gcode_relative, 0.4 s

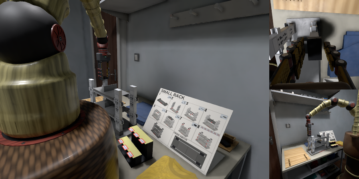R 442 607 304, 0 0 -100, 99 12 0, 43. Base. Camera 40 -359 514, 55 78 -29, 82 -58 1

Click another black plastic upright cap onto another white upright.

G91 G1 X0.5 Y0.1 Z13.7 A0.0 B0.0 C0.0 S43.0
